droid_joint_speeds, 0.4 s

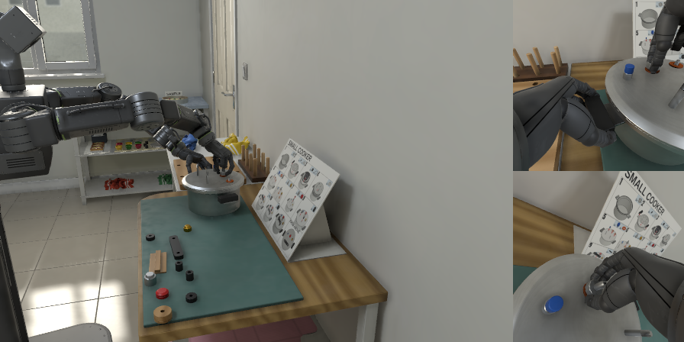R joints 97 5 -118 60 72 -76 105, 662 -70 134, 1 0 -100, 73 -69 0, 21, tips 12 21 105, 20 55 105, 5 55 106, -8 33 51, -18 33 46. L joints 90 35 -118 89 43 -16 109, 611 54 90, 0 -64 -77, -100 -1 1, 61, tips 13 -10 104, 17 -82 105, 3 -84 105, -11 -79 102, -23 -79 90. Torso joints 713. Base. Camera 185 -1386 624, 40 86 -33, 91 -42 0

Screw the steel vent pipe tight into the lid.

[0.08, 0.59, 0.05, 0.54, -0.02, 1.17, -1.69, 0.45, 0.001, -0.029, -0.001, 0.001, 0.033, -0.001, 0.000, 0.036, 0.000, 0.000, 0.000, 0.004, -0.002, 0.000, 0.003, 0.00, 0.00, 0.00, 0.00, 0.01, 0.00, 0.00, 0.45, 0.000, 0.003, 0.002, 0.002, -0.006, 0.000, 0.000, -0.001, 0.001, 0.000, 0.000, 0.000, 0.000, 0.000, 0.000, -0.001, 0.000, 0.000, 0.000]
